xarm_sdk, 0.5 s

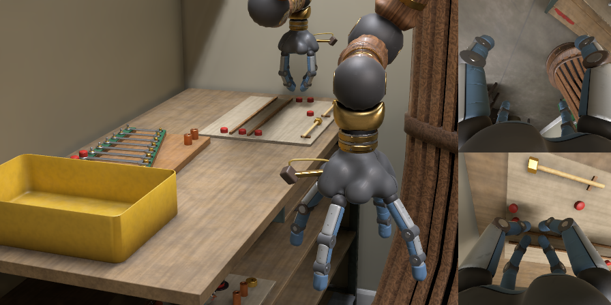R -125 -803 79, 1 1 -100, 99 17 1, 29, tips 0 -25 179, 25 0 179, 0 24 178, -25 0 179. L 477 328 105, -1 0 -100, 44 -90 0, 195, tips 0 110 179, 110 0 179, 0 -110 179, -110 0 179. Base. Camera 1157 1236 653, -43 -85 -32, -89 46 -2
right.set_servo_cartesian([-124.9, -803.1, 79.2, 179.3, -0.4, 99.7])
right.set_gripper_position(127)
right.move_thumb(0.0, -24.6, 178.8)
right.move_index(24.7, 0.1, 178.6)
right.move_middle(-0.2, 24.3, 178.5)
right.move_ring(-24.6, -0.1, 179.0)
left.set_servo_cartesian([476.5, 328.0, 104.7, 180.0, 0.3, 26.2])
left.set_gripper_position(850)
left.move_thumb(0.0, 109.7, 178.8)
left.move_index(109.8, 0.0, 178.8)
left.move_middle(0.0, -109.8, 178.8)
left.move_ring(-109.8, 0.0, 178.8)
base.move(0.0, 0.0, 0.0)

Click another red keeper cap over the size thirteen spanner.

right.set_servo_cartesian([-187.7, -823.9, 59.7, 179.7, 0.0, 100.5])
right.set_gripper_position(130)
right.move_thumb(0.0, -24.5, 178.7)
right.move_index(24.8, 0.2, 178.6)
right.move_middle(-0.2, 24.2, 178.6)
right.move_ring(-24.1, -0.1, 178.4)
left.set_servo_cartesian([476.6, 328.2, 104.9, 180.0, 0.3, 26.2])
base.move(0.0, -0.1, 0.0)
